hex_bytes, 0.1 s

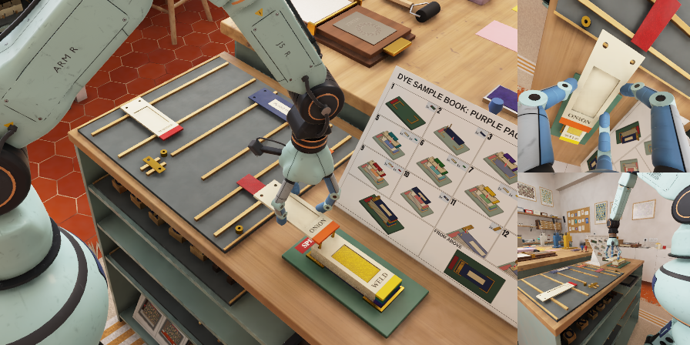R 103 789 734, 0 100 0, 70 0 71, 64, tips 0 -51 147, 30 18 146, -29 18 147. Base. Camera 880, 2 70 72, 100 -3 0

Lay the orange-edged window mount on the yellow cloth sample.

6C78267FA7FC7F17FDA6F800800800800800800800800800800800800
